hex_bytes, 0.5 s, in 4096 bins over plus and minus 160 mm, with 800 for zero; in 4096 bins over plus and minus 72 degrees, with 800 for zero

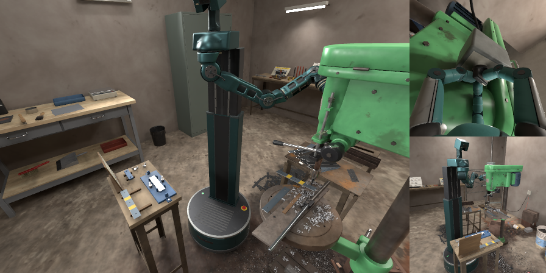R 627 216 756, 29 -18 -94, -1 -98 19, 12, tips 0 -12 134, 16 9 136, -10 6 135. Base. Camera 1503, -2 47 88, 100 4 0

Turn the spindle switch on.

81A7CA7F795275AB9EFFF800800800800800800800800800800800800
